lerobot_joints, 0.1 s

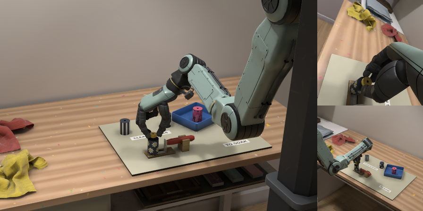R joints 3 18 84 34 -87 -66, 612 91 97, 0 0 -100, 41 91 0, 17, tips 20 34 149, 31 71 150, 8 70 150, -13 51 67. Torso joints 758. Base. Camera -832 725 933, 83 -37 -42, -40 -92 2
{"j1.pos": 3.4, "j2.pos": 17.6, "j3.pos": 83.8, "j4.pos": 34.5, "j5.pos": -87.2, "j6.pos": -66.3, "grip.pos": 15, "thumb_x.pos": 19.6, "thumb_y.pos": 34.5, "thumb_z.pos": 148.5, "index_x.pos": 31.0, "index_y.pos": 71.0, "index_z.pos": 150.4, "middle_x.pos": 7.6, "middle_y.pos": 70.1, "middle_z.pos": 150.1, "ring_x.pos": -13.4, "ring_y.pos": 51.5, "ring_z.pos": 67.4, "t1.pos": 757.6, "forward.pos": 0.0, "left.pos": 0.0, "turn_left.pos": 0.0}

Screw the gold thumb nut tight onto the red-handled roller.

{"j1.pos": 1.5, "j2.pos": 12.3, "j3.pos": 91.2, "j4.pos": 27.5, "j5.pos": -78.8, "j6.pos": -48.6, "grip.pos": 2, "thumb_x.pos": 20.6, "thumb_y.pos": 44.3, "thumb_z.pos": 146.4, "index_x.pos": 30.1, "index_y.pos": 66.7, "index_z.pos": 148.8, "middle_x.pos": 7.5, "middle_y.pos": 66.2, "middle_z.pos": 148.6, "ring_x.pos": -13.3, "ring_y.pos": 50.6, "ring_z.pos": 67.9, "t1.pos": 757.6, "forward.pos": 0.0, "left.pos": 0.0, "turn_left.pos": 0.0}
